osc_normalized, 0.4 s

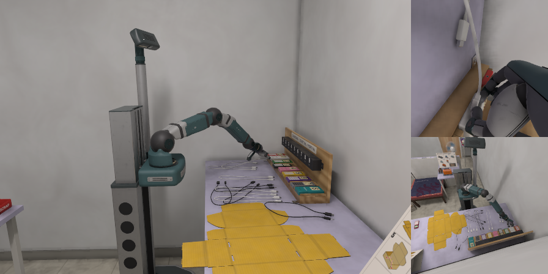R 687 530 49, 83 -1 -56, 0 100 -2, 3, tips 18 33 106, 19 58 108, 7 45 63. Base. Camera 285 -1302 580, -2 98 -20, 100 1 -3

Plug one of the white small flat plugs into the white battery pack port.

[-0.117, -0.002, -0.026, 0.028, -0.097, 0.054, 0.80, -0.001, -0.013, 0.001, -0.007, 0.030, 0.001, 0.000, -0.006, 0.031, 0.000, 0.000, 0.000]
